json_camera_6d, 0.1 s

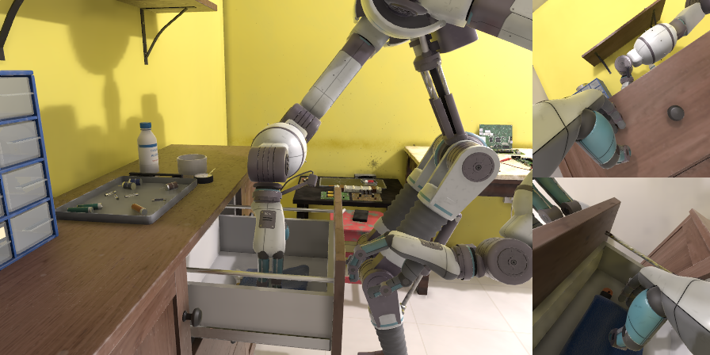R 22 221 893, 7 87 48, -17 49 -86, 58, tips 21 19 153, 30 97 155, 6 98 155. L 201 207 802, -70 65 29, 70 71 7, 35, tips 21 -30 153, 30 -86 155, 6 -86 154. Camera 520, -1 -97 -26
{"right": {"position": [0.022, 0.221, 0.893], "rotation": [0.982, 0.020, -0.185, -0.172, 0.486, -0.857], "gripper": 0.058, "thumb": [0.021, 0.019, 0.153], "index": [0.030, 0.097, 0.155], "middle": [0.006, 0.098, 0.155]}, "left": {"position": [0.201, 0.207, 0.802], "rotation": [0.165, -0.249, 0.954, 0.697, 0.714, 0.066], "gripper": 0.035, "thumb": [0.021, -0.030, 0.153], "index": [0.030, -0.086, 0.155], "middle": [0.006, -0.086, 0.154]}}

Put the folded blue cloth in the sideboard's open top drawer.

{"right": {"position": [0.022, 0.237, 0.889], "rotation": [0.982, 0.024, -0.185, -0.170, 0.528, -0.832], "gripper": 0.060, "thumb": [0.021, 0.018, 0.153], "index": [0.030, 0.098, 0.155], "middle": [0.006, 0.098, 0.155]}, "left": {"position": [0.201, 0.207, 0.802], "rotation": [0.165, -0.250, 0.954, 0.697, 0.714, 0.066], "gripper": 0.035, "thumb": [0.021, -0.030, 0.153], "index": [0.030, -0.086, 0.155], "middle": [0.006, -0.085, 0.154]}}
